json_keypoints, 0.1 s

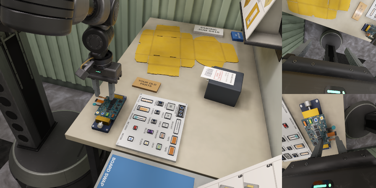R 417 -190 50, 0 0 -100, -100 8 0, 41. L 362 137 309, 0 0 -100, 0 -100 0, 110. Base. Camera 637 -710 530, -14 75 -65, 98 21 4
{"right": {"points": [416.3, -190.0, 169.5, 447.0, -192.7, 49.6, 386.5, -187.6, 49.4]}, "left": {"points": [362.1, 137.2, 428.6, 362.1, 72.1, 308.6, 362.0, 202.1, 308.6]}, "base": [0.0, 0.0, 0.000]}

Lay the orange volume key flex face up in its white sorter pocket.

{"right": {"points": [407.7, -184.8, 166.4, 437.7, -187.2, 46.3, 377.1, -182.2, 46.5]}, "left": {"points": [362.3, 136.4, 428.4, 362.3, 71.4, 308.4, 362.2, 201.4, 308.4]}, "base": [0.0, 0.0, 0.001]}
